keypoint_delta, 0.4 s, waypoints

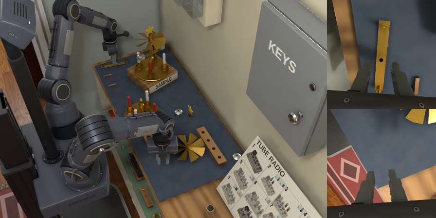R -35 1250 903, 0 100 -1, 100 0 5, 22. L -301 1335 1624, 0 100 0, 26 0 -97, 32. Base. Camera 1386, -2 73 69, 100 3 0

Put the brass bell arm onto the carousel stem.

R499500501 L501527500500501501499501501 B500500500
